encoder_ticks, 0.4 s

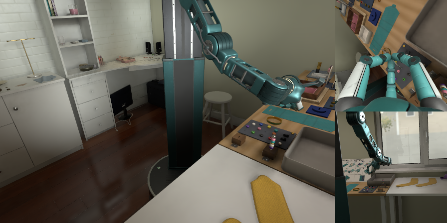R joints -34 33 41 82 -99 70, 311 409 159, -48 52 -71, 53 -47 -70, 2, tips 0 -10 151, 8 5 152, -7 4 152. Torso joints 793. Base. Camera 1019 -11 501, -89 -7 -45, -6 100 -5
1660,2424,2512,2976,920,2841,2,0,-10,151,8,5,152,-7,4,152,793,0,0,2048

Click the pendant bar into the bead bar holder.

1660,2428,2503,2975,921,2836,0,0,-10,151,4,3,150,-3,2,150,749,0,0,2048
